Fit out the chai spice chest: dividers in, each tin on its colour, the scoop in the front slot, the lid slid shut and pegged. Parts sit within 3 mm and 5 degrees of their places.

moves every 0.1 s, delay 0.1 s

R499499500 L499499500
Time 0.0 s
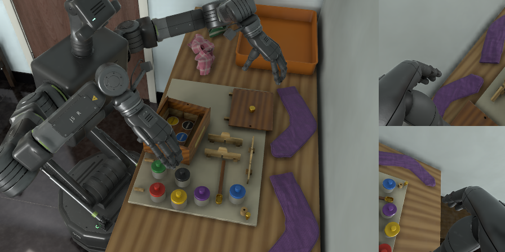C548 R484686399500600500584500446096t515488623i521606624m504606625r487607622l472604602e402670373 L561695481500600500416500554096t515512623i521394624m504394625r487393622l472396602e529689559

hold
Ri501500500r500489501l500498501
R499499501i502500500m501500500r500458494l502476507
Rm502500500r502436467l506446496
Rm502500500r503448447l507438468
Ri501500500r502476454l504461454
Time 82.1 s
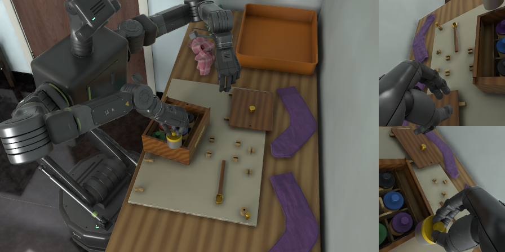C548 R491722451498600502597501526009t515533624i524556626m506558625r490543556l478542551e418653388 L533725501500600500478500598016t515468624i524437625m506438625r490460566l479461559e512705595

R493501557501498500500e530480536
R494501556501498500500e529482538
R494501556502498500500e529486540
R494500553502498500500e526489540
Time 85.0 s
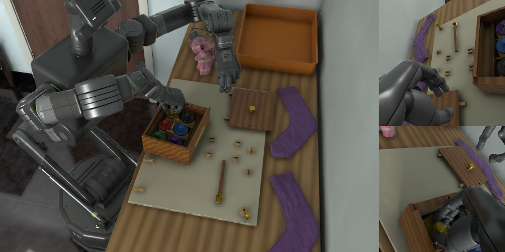C548 R488746491497600507595501531012t514531625i524557626m506558625r490543556l478542551e448655415 L533725501500600500478500598027t515474624i524432625m506432625r490460566l479461559e513705595

R499498499t500497500i500503500m500503500 L499499498500499500500
R499486499t500497500i500508500m500506500r500498504l500499503 L498503488500494500500
R498473497t501499500i500508499r500499503e483480500 L498508476500488500500
R496472482i500504499m500503500r500498507l501498506e474480488 L498512465500484500500
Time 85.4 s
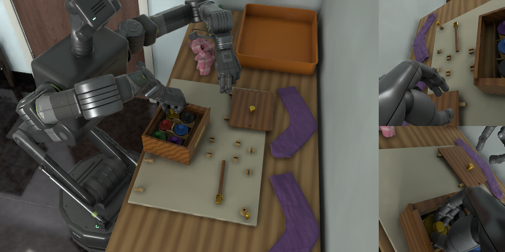C548 R488744491497600507595501531018t514529625i524561626m506562625r490543557l478541551e447654414 L533726499500600500475500597028t515474624i524432625m506432625r490460566l479461559e514705593

R494481464499501499500l500499504e469487473 L497514461500481499500
R493489450i500499500r500500504l500500502e465496463 L497516458500480499500
R493491446499502500500r500500502l500500502e462499462 L498515459500480499500e521506458
R492492446499502500500r500500502e459502463 L498515459500480500500e519506455
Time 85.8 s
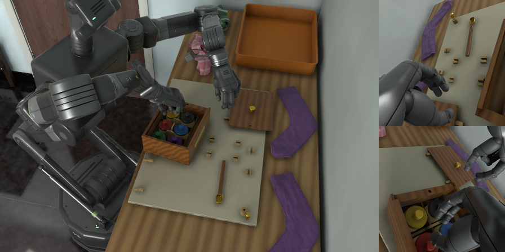C548 R486735475498600506595500530022t515529625i524565625m506565625r490541563l478540556e430648401 L532733482500600500449500586028t515474624i524432625m506432625r490460566l479461559e524709575

R492493447e457504466 L498514460499480500500
R491493446499501500500r500500502l501500502 L498515460499480500500
R492493446498502499500r500499501 L498515460500480499500
R490493445e454525464 L498515459500480499500
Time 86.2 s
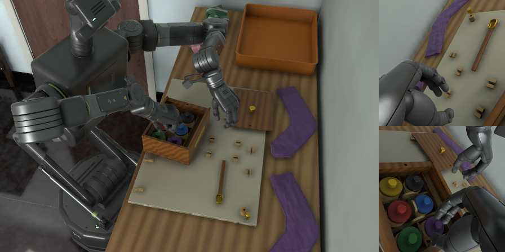C548 R483733456498600505596500528022t515529625i524565625m506565625r490541565l478539558e417650390 L532738467500600500429500571028t515474624i524432625m506432625r490460566l479461559e529712560

R487493446498501500500e453529467 L497516460500480499500
R485493447498501500500e452534470 L498516460500480500500
R484493449498502500500e453536476 L498516460500480500500
R482493449e452535482 L498515460500480500500
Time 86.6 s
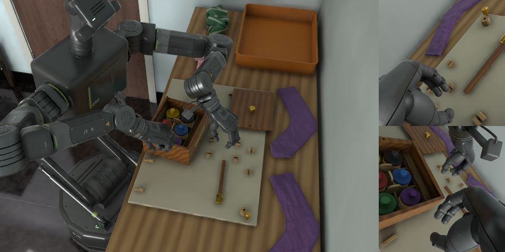C548 R478730434499600503596500526022t515529625i524565625m506565625r490540566l479539559e397661377 L531745450500600500412500548028t515474624i524432625m506432625r490460566l479461559e530715537

R480493449499501500500e452531489 L498515463500481499500
R480492449498501499500e454528494 L499511469500484499500
R480492450498502499500e461531497 L499509477500488500500
R481493452498502500500e466532498 L499505488499493500500
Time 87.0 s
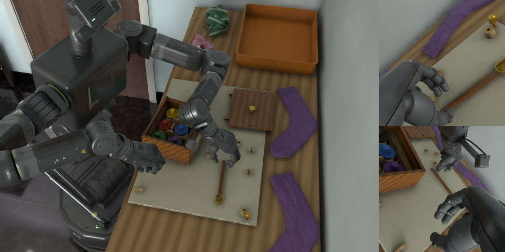C548 R470728412500600502597499524022t515529625i524565625m506565625r490540566l479539559e376675372 L530752435500600501403500523028t515474624i524432625m506432625r490460566l479461559e526717516

R482494454
R487494465498501500500
R491495478
R496497490
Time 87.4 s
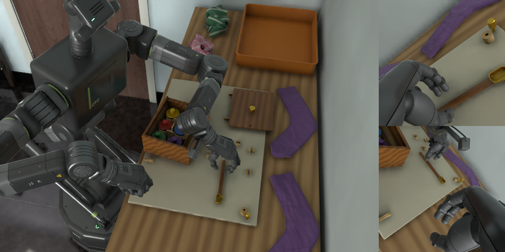C548 R463726393501600501598499522022t515529625i524565625m506565625r490540566l479539559e364686372 L530753431500600500401500517028t515474624i524432625m506432625r490460566l479461559e524718512

L500499501
hold
hold
hold
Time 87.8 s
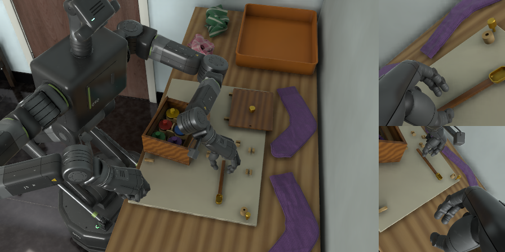C548 R462725390500600500598500522022t515529625i524565625m506565625r490540566l479539559e363687372 L530753431500600500401500517028t515474624i524432625m506432625r490460566l479461559e524718512

hold
R500498502 L500498502
R500498503 L501498502
hold
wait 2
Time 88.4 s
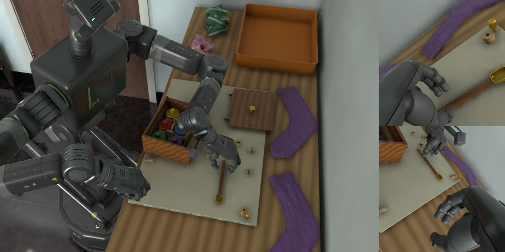C548 R462725391500600500598500522022t515529625i524565625m506565625r490540566l479539559e363687372 L530753432500600500401500517028t515474624i524432625m506432625r490460566l479461559e524718512

L499508501t500495500i500504500m500505500
L499515501
L499518502t500495500i500505500m500505500
L500513502500500500500t500496500i500505500m500506500
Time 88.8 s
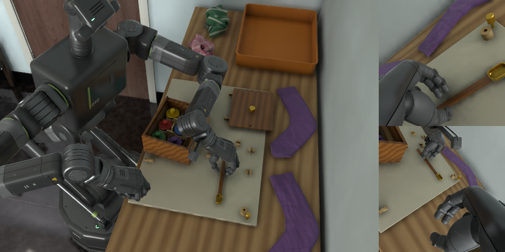C548 R462725391500600500598500522022t515529625i524565625m506565625r490540566l479539559e363687372 L530757432500600500401500517020t515471624i524435625m506436626r490460566l479461559e524719513

L500507501t500496500i500505500m500505500
L500502501t500496500i500505500m500506500
Lt500495500i500505500m500506500
Lt501494500i500505500m500506500
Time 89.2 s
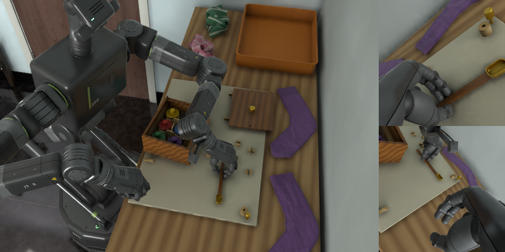C548 R462725391500600500598500522022t515529625i524565625m506565625r490540566l479539559e363687372 L530759432500600500401500517012t514468625i524441625m506442626r490460566l479461559e524721513

Lt501498499i500505500m500501499
Li500505500
Lt501491497i499502499m500504498
Lt501484496i498504498m500507498r500500497l500500498
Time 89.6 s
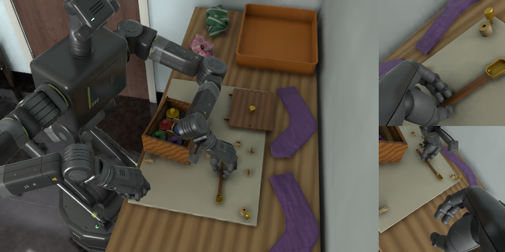C548 R462725391500600500598500522022t515529625i524565625m506565625r490540566l479539559e363687372 L531759432500600500401500517009t515469625i524445626m506444625r490460566l479461559e524721513

L499499502t502480494i498505497m499508497
L499495502r500500497l501500497
L500485501501502500500t502483495i499507497m499508496r500500497l501499497
L500476501501506500500r500500497e504484500
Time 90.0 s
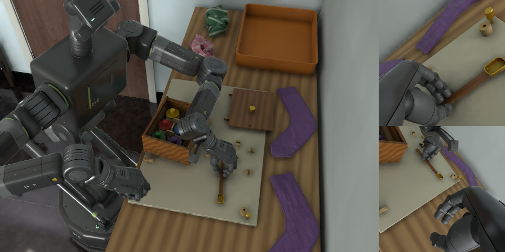C548 R462725391500600500598500522022t515529625i524565625m506565625r490540566l479539559e363687372 L530758432500600501402500518007t515466625i524443625m506445626r490460562l479461556e524720513

L499474501501512501500t501484495r500500497l500500498
L499478501502517501500r500500497l500500498
L500482501503519501500
L500483501503520501500r500499497l500499498
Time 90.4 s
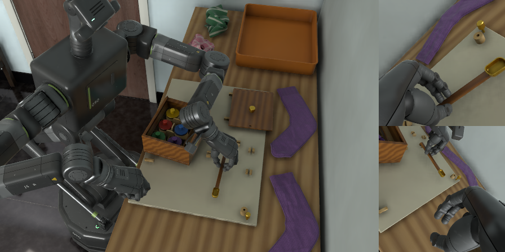C548 R462725391500600500598500522022t515529625i524565625m506565625r490540566l479539559e363687372 L530749432499600503406498535007t515466625i524444625m506445626r490460559l479460554e526715515

L498483502503520502500
L498484503503520502500
L497485504502521502500m499509496r499499499l500499499
L496486504502520501500
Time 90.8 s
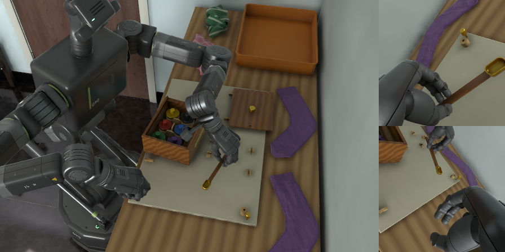C548 R462725391500600500598500522022t515529625i524565625m506565625r490540566l479539559e363687372 L530743432499600508420494560007t515466625i524444625m506445626r490459557l479459552e528712519

L495486505502520501500e503491509
L495487505503520502500r500498499l500499499
L495488506503520502500
L494490506503520502500
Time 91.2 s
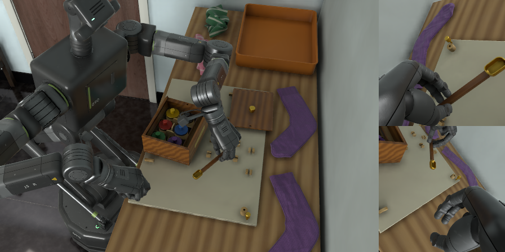C548 R462725391500600500598500522022t515529625i524565625m506565625r490540566l479539559e363687372 L528738434500599512441490580007t515466625i524444625m506445626r490458556l478458551e529709523

L493490507503520501500
L493490508503520501500
L492491509502520502500
L491492509503520502500
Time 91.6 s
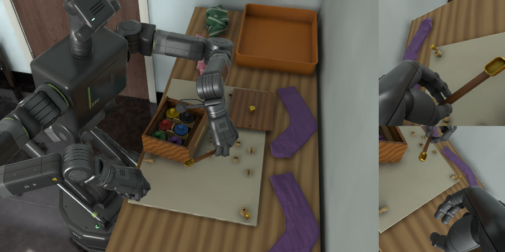C548 R462725391500600500598500522022t515529625i524565625m506565625r490540566l479539559e363687372 L525734437502599516466485593007t515466625i524444625m506445626r490457556l478458551e530707525

L490494510503520502500
L490494510503520501500
L489495512503520501500
L488495512503520502500
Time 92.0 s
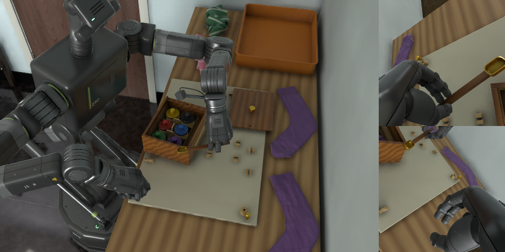C548 R462725391500600500598500522022t515529625i524565625m506565625r490540566l479539559e363687372 L521732441506598520497480598007t515466625i524444625m506445626r490457556l478458551e530707527

L487496512503520502500
L487497512503520502500t500484495i499506498m500509495
L488498512502520500500e501498502
L490498511502519499500
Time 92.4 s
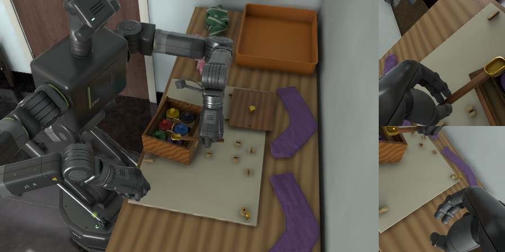C548 R462725391500600500598500522022t515529625i524565625m506565625r490540566l479539559e363687372 L516731446510597521526477594007t515466625i524444625m506445625r490457556l478458551e530707528

L490498511502519498500
L490498510501520498500
L489498511501520497500
L489498512501520497500
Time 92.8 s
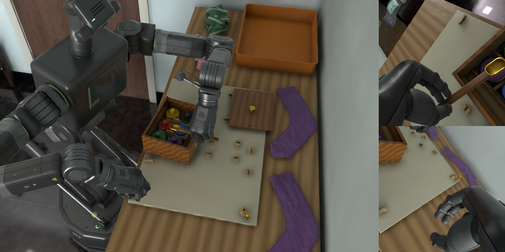C548 R462725391500600500598500522022t515529625i524565625m506565625r490540566l479539559e363687372 L513731449518596519547474584007t515466625i524444625m506445625r490457556l478458551e530707529

L488498512501520497500
L489499512501520497500
L489499511501520497500
L490499510502520497500
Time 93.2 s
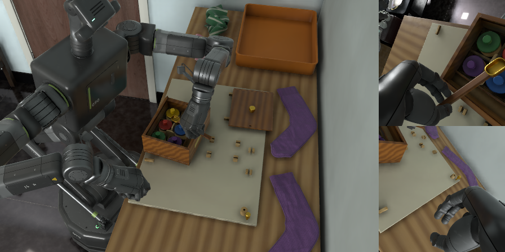C548 R462725391500600500598500522022t515529625i524565625m506565625r490540566l479539559e363687372 L509730453528595514568470567007t515466625i524444625m506445625r490457556l478458551e531707529

L491499510502520497500
L491500510501519497500
L492500509501520498500
L493501509501520498500
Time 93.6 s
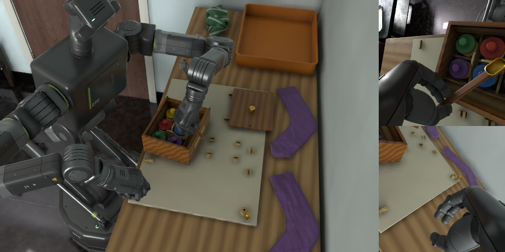C548 R462725391500600500598500522022t515529625i524565625m506565625r490540566l479539559e363687372 L505731457536593505584466542007t515466625i524444625m506445625r490457556l478458551e530708528

L493501508501520497500e500497498
L493501507501520497500e501490501
L495501507502520497500e501486501
L496501507501519497500e500491500
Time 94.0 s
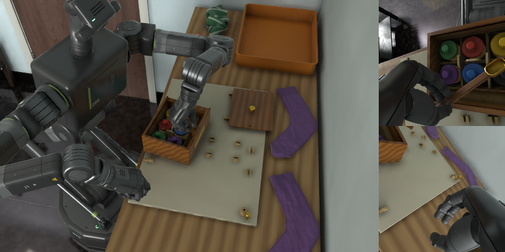C548 R462725391500600500598500522022t515529625i524565625m506565625r490540566l479539559e363687372 L503731459539592497590462519007t515466625i524444625m506445625r490457556l478458551e530706528

L496502506501519497500e500494499
L496502505501520497500e500489500
L497503504501520497500e500490499
L498502504501520497500e500494499
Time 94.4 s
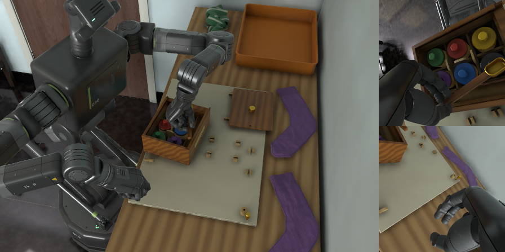C548 R462725391500600500598500522022t515529625i524565625m506565625r490540566l479539559e363687372 L501733460541590486590457490007t515466625i524444625m506445625r490457556l478458551e531701528

L499504504501520497500e500492500
L500503503501519497500e500489500
L500502503501512498500
L499500502
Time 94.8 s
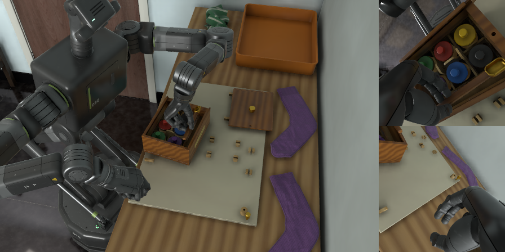C548 R462725391500600500598500522022t515529625i524565625m506565625r490540566l479539559e363687372 L501734461540589477583454468007t515466625i524444625m506445625r490457556l478458551e531698528

hold
hold
Lt499484495m499510495
L499503502500501500500
L499510503500504499500
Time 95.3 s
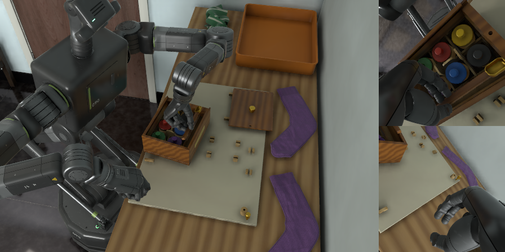C548 R462725391500600500598500522022t515529625i524565625m506565625r490540566l479539559e363688372 L501734461540589477582454467007t514466625i524444625m506445625r490457556l478458551e531698528

L499516503499504499500
L500519502498503499500
L500518502498501500500
L500514501
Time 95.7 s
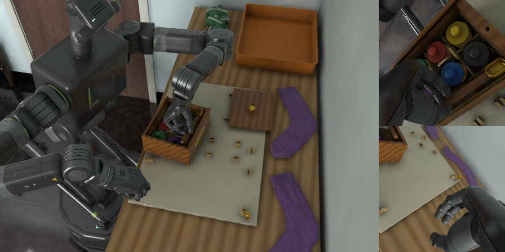C548 R462725391500600500598500522022t515529625i524565625m506565625r490540566l479539559e363688372 L501741461540588474580453464007t514467625i524444625m506445625r490457556l478458551e531703530

L500509501499500501500
L500504501
hold
hold
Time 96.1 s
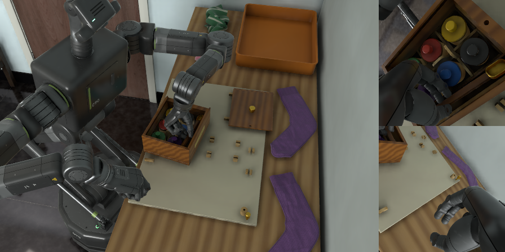C548 R462725391500600500598500522022t515529625i524565625m506565625r490540566l479539559e363688372 L501745461539588473581453464007t514467625i524444625m506445625r490457556l478458551e531705530

hold
Lt500492498i499503499m500505497
Lt501500500i500500501m500501500
Lt500501500i500499500m500499500
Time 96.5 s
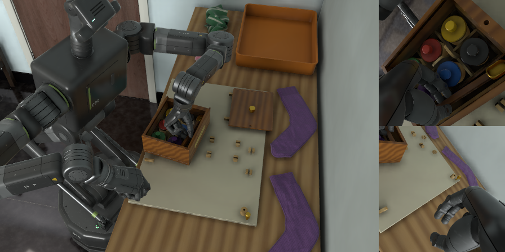C548 R462725391500600500598500522022t515529625i524565625m506565625r490540566l479539559e363688372 L501745461539588473581453464008t514467625i524444625m506445625r490457556l478458551e531705530

Lt500501500i500498500m500498500
Lt499501499i500497499m500498499
Lt500502500i500497500m500497500
Lt500503500i500496500m500494500r500501502l500501501
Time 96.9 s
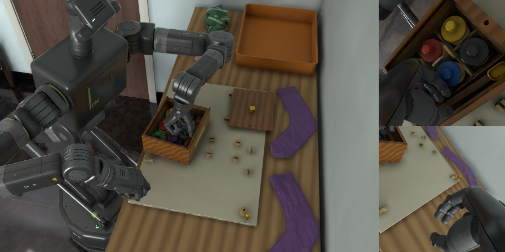C548 R462725391500600500598500522022t515529625i524565625m506565625r490540566l479539559e363688372 L501745461539588473581453464012t514469625i524442625m506443625r490457556l478458551e531705530

Lt501501500r500502504l500501502
Lt501499499m500497500r500503505l501502505
Li500499500r500501506l501501503
L498498502l501502505
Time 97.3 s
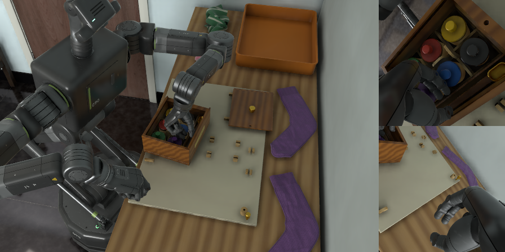C548 R462725391500600500598500522022t515529625i524565625m506565625r490540566l479539559e363688372 L501745461539588473581453464016t515470624i524438625m506438625r490460561l478460555e531705530

L497496502r500500504
L496492502r500500502l500501504
L496487502r500500502l500500502
L498483502
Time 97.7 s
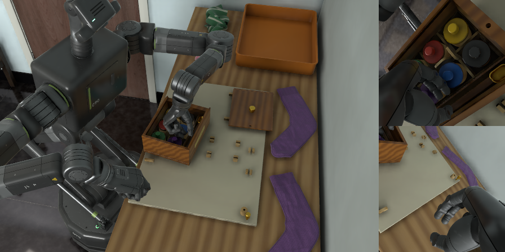C548 R462725391500600500598500522022t515529625i524565625m506565625r490540566l479539559e363688372 L500743462539588473581453464016t515469624i524438625m506438625r490459565l478461559e531704530

L499482502
L499486502
L500492501
hold
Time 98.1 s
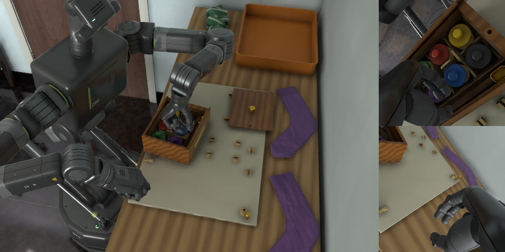C548 R462725391500600500598500522022t515529625i524565625m506565625r490540566l479539559e363688372 L499737462539588473581453464016t515469624i524438625m506438625r490459565l478461559e531701529

hold
hold
L503493501503499505500t500506500i500493500m500493500
L509487501507498511500t500512500i500488500m500488500e499494497
L518490502510498515500t500513500i500486500m500486500e499491499
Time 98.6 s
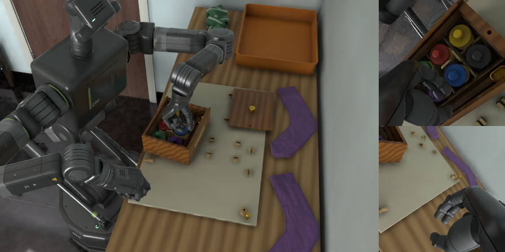C548 R462725391500600500598500522022t515529625i524565625m506565625r490540566l479539559e363687372 L500735462535590476583458464022t515472624i524435625m506435625r490459565l478461559e531700529

L525497503510498515500m500491500e500492502
L526502503510498515500e500493500
L523504502509498515500e499494495
L520504502509498514500e498494491
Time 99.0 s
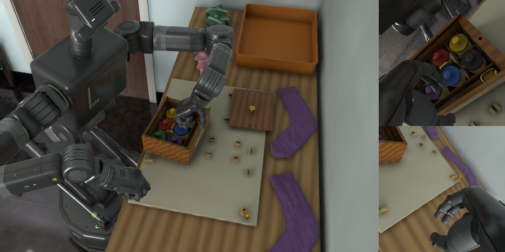C548 R462725391500600500598500522022t515529625i524565625m506565625r490540566l479539559e363687372 L508734463518598488590479462044t515483624i524423625m506423625r490459565l478461559e531697529

L517505502508498512500e498496490
L510511502505499508500e499501493
L504518501
L500520501
